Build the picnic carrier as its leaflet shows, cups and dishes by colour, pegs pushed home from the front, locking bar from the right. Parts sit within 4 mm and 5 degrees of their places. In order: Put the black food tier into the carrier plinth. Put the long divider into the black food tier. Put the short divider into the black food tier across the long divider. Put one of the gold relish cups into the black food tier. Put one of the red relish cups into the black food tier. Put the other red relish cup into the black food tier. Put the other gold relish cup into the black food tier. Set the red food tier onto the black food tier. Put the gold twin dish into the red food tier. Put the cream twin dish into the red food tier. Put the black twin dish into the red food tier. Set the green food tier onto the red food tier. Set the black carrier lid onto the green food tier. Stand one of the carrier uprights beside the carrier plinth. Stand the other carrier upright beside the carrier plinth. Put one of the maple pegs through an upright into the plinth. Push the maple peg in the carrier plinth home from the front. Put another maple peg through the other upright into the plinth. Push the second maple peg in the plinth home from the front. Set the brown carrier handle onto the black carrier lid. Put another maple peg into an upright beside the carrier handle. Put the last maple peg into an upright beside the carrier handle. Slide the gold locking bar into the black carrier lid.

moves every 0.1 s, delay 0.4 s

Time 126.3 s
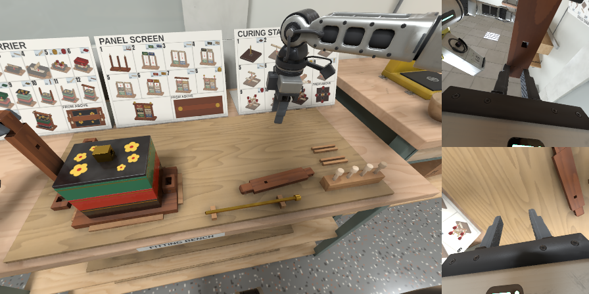C546 R543578358500600500491500400050e592517306 L420542306594469517482499598022e374541227 E490546

L500500500
L501503500
L502506500499500500500
L501507500
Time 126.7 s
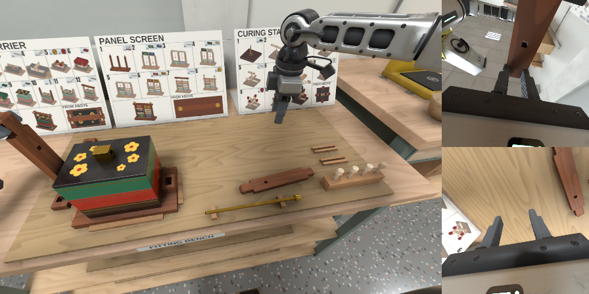C546 R543579358500600500491500400050e592517306 L421542306594469516483499599022e374542227 E490546

L501507500
L500506500
L500504500
hold
hold
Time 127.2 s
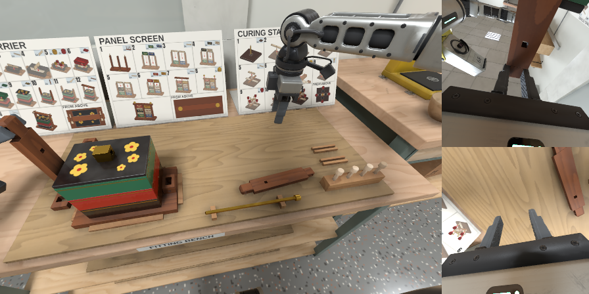C546 R543579358500600500491500400050e592517306 L421544306594469516483500599022e374543228 E490546

L500500500
hold
L500501500
L500504500
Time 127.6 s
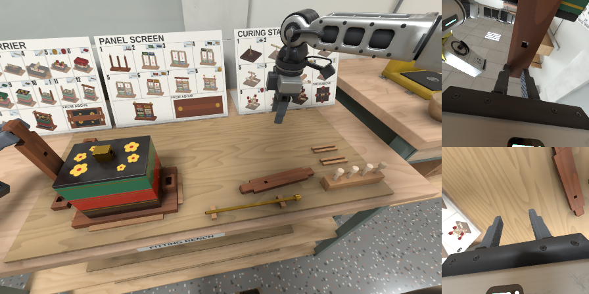C546 R543579358500600500491500400050e592517306 L421546306594469516483500599022e374543228 E490546

L500507499
L500509499
L500509500
L500506500
L500503500
L500502500
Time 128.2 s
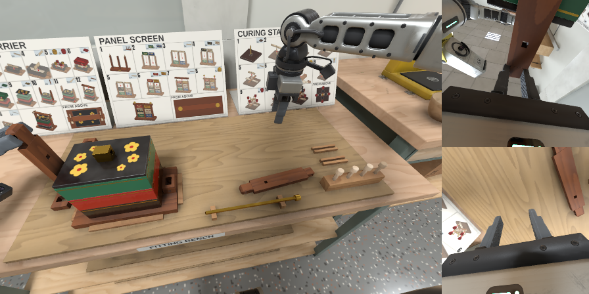C546 R543579358500600500491500400050e592517306 L421549306594469516483500599022e374544228 E490546

hold
hold
L501501500500500501514
hold
L500500500500500500500
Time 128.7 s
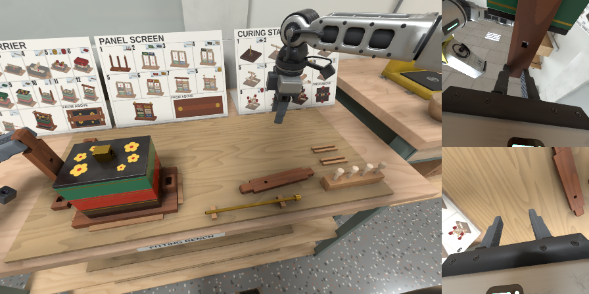C546 R543579358500600500491500400050e592517306 L421550306594469516483500599022e374545229 E490546

hold
L496501499
L490503498
L480507499498500503500
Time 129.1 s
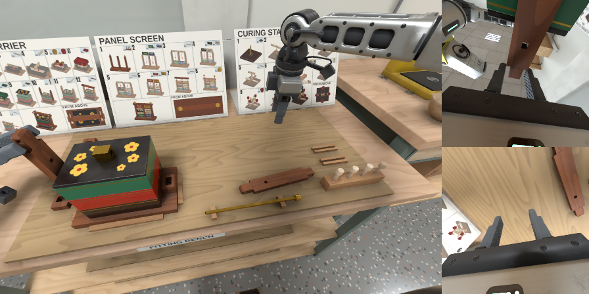C546 R543579358500600500491500400050e592517306 L421551306594470516483500599036e374545228 E490546

L470512501496500509500
L467515505492500517500
L471517510488500525500
L473517513486499529500
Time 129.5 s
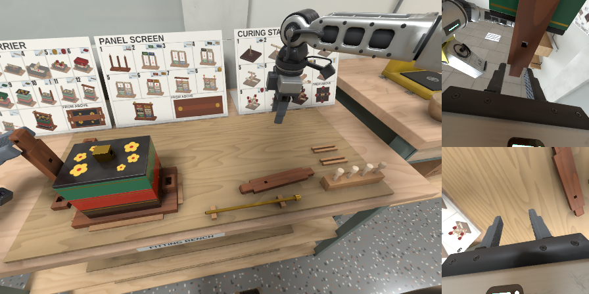C546 R543579358500600500491500400050e592517306 L418552305594470516484501599036e374545228 E490546

L473518514485498530500e500487514
L472518514485498531516e501486518
L471517514486497531500
L470517513487496531500
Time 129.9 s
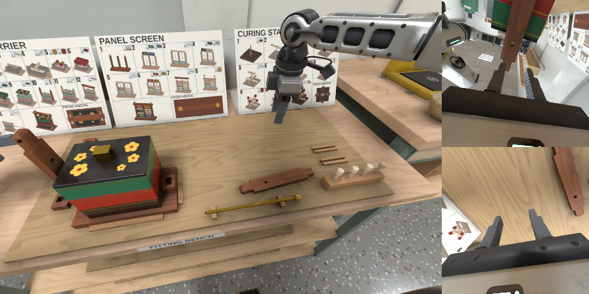C546 R543578358500600500491500400050e592517306 L405558308598502518482509598036e374543231 E490546

L469518513487495531500
L468517513487494531500
L467516513488493532500
L466514512490493532500
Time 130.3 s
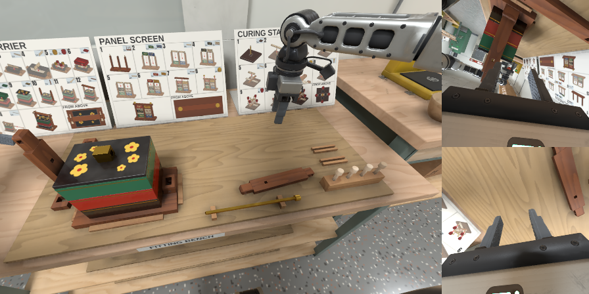C546 R543579358500600500491500400050e592517306 L390567315582554516469520593052e375537241 E490546

L466514512490492532500
L467513512491492531500
L470511511492493528500
L476508508494494522500
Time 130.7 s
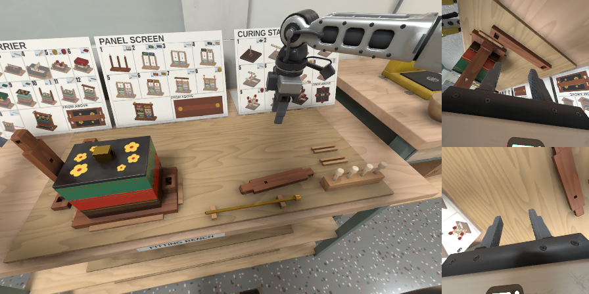C546 R543579358500600500491500400050e592517306 L378573320552585511453518586052e377533247 E490546

L484505505496496515500
L491503503498498508500
hold
hold
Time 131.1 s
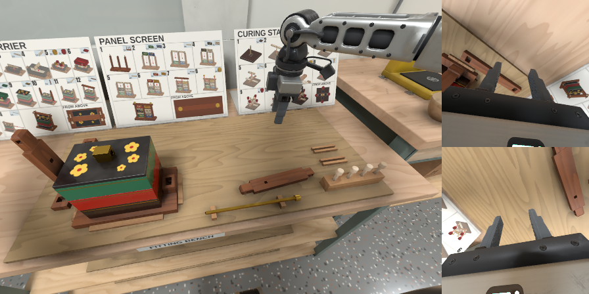C546 R543579358500600500491500400050e592517306 L364578325511599502438505578052e379530254 E490546

hold
hold
hold
B500500497
